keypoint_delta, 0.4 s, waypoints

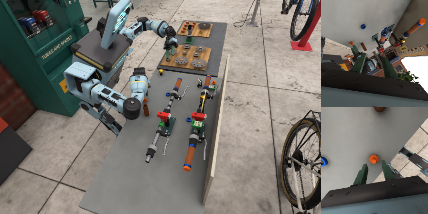R -182 933 1022, 1 100 1, -89 1 -46, 39. L 24 755 1265, -7 46 -89, 66 -65 -38, 49. Base. Camera 987, -5 72 69, 100 6 0

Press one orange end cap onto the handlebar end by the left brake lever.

R500510499501500500501500500 L500500500
